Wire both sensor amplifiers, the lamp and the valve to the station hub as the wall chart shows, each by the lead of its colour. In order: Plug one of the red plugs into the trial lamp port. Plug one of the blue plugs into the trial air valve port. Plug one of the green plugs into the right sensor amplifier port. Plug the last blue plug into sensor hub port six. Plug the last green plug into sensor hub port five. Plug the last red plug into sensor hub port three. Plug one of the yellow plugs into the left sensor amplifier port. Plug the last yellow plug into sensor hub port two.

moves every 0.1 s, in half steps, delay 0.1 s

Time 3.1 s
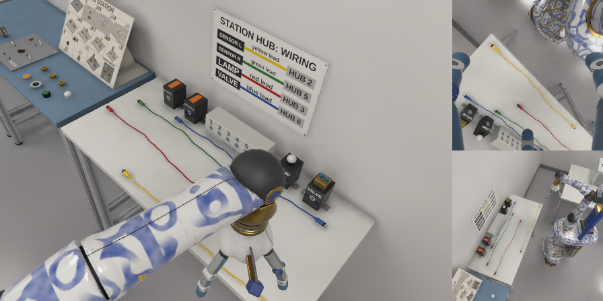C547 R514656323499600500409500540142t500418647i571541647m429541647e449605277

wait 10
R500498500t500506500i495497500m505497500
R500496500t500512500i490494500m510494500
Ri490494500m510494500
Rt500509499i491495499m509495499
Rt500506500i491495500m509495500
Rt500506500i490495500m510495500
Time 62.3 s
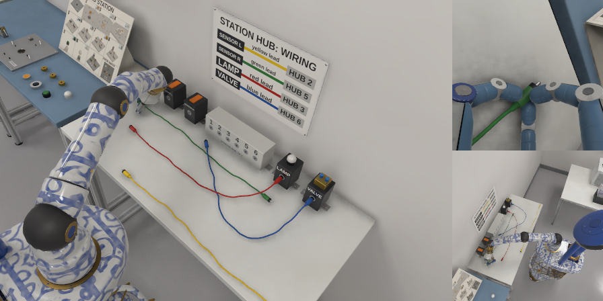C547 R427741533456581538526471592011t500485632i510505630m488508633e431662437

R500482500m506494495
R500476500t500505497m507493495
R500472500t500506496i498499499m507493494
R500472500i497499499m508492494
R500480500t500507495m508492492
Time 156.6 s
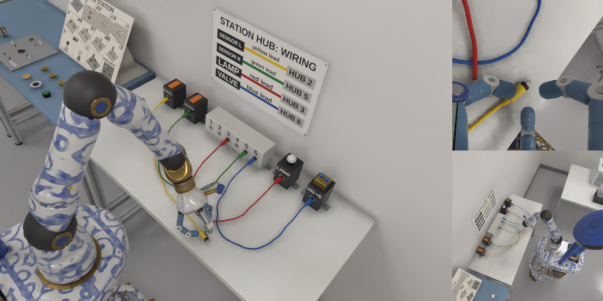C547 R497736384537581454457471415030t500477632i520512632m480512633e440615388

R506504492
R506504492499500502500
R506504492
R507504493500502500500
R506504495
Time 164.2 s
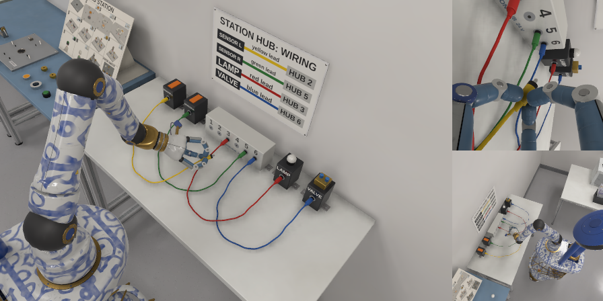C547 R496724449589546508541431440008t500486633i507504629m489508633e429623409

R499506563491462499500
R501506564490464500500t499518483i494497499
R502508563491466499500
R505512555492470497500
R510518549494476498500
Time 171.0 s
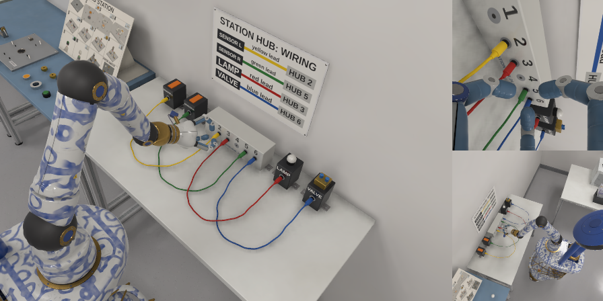C547 R501716463578544545561430463032t500476633i521512632m479512633e432618400

R553456405516506519500t500491506m491505506
R555454406517506517500
R553456408517506517500
R548462416516506516500t500498501
R540468427512504514500t500499500
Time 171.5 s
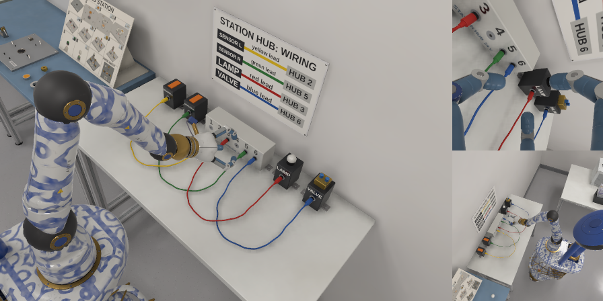C547 R515704439573549548569448449058t500463639i532519639m468518639e431609377

R528476447509504509500t500500499
R517484466505502506500t500501500
R508492486
hold
R502500501
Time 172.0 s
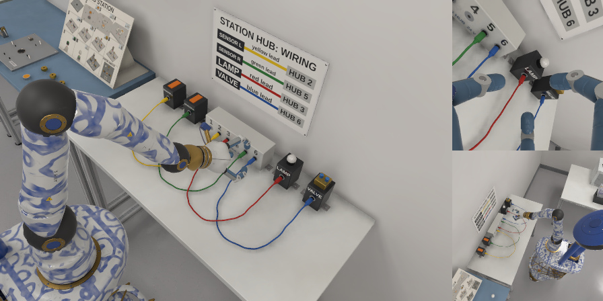C547 R521699427570551550571457444058t500463639i532519639m468519639e429607369

hold
hold
hold
hold
hold
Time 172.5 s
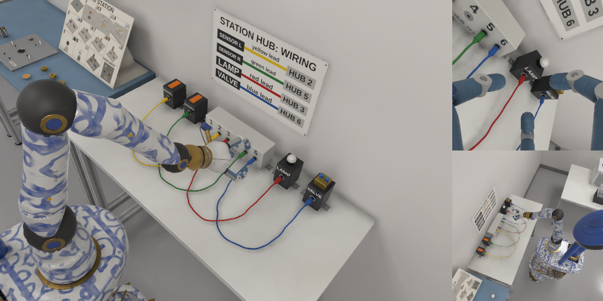C547 R521699427570551550571457444058t500463640i532519639m468519639e429607369

hold
hold
hold
hold
hold
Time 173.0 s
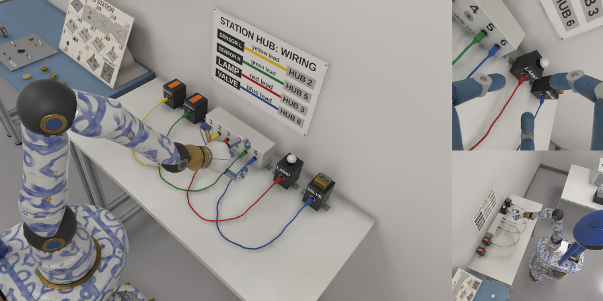C547 R521699427570551550571457444058t500463640i532519639m468519639e429607369

done
